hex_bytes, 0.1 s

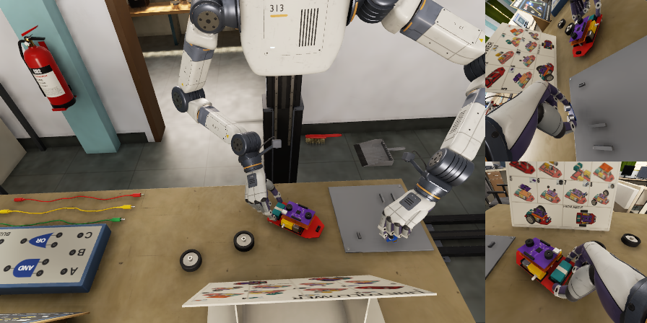R 54 747 551, 51 84 -17, -28 -2 -96, 34, tips 20 14 124, 16 82 125, 6 44 73, -10 40 65, -22 40 58. L 361 721 438, 6 99 -16, 94 0 33, 23, tips 15 -20 124, 15 -71 125, 6 -45 63, -10 -42 57, -22 -42 52. Base. Camera 771, -5 70 72, 100 7 0

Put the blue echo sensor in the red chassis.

800800800800800800AB88008008008008008008008008008008008008008008008847367F47FD935740EAC80080080080080080080080080080080081680A80D811800800800
